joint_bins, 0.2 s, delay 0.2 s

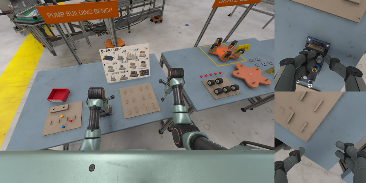R joints 21 -4 87 -3 -108 36, 523 -213 121, 0 0 -100, 81 -59 0, 69, tips 0 -44 146, 12 43 147, -12 43 146. L joints 1 -5 106 -8 -101 26, 438 226 84, 9 5 -99, -87 -47 -10, 18, tips 0 18 146, 12 -17 147, -12 -17 147. Torso joints 886. Base. Head 0 56. Camera 124 0 777, 55 0 -83, 0 -100 0

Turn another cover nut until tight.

128 128 128 128 128 128 140 128 128 128 128 128 128 128 128 128 128 128 128 128 128 129 15 128 129 129 128 128 129 128 128 129 128 128 128 128 128 128
